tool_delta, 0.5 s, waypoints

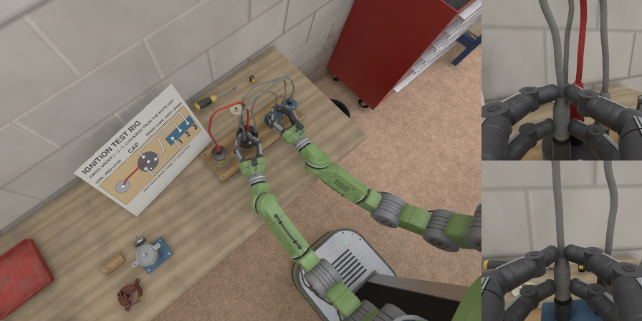R 113 974 524, -56 -3 83, 83 1 56, 3, tips 18 -9 146, 18 10 147, -18 13 146, -18 -13 145. L -4 966 410, -25 -2 97, 97 3 25, 3, tips 19 9 146, 18 -10 146, -18 -13 145, -18 13 145. Base. Camera 1099, -2 95 32, 100 2 0

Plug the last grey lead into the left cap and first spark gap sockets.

R477500501500498501497t500529482i500459470m500459473r500540474 L477501502500499500497t500471481i500540471m500538475r500462474 B500500500
